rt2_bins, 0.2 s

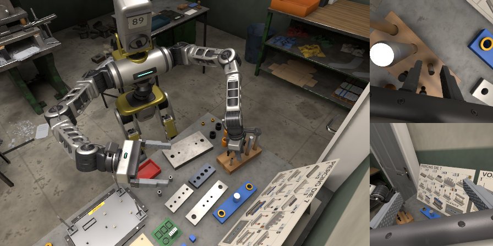R 673 -163 386, 51 85 -14, 86 -51 0, 110. L 596 212 71, 21 16 -97, 61 -79 0, 34. Base. Camera 1025 -283 935, -61 32 -73, 50 87 -3

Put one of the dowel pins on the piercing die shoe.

0 128 128 128 128 128 128 0 128 128 128 127 130 128 255 128 128 128
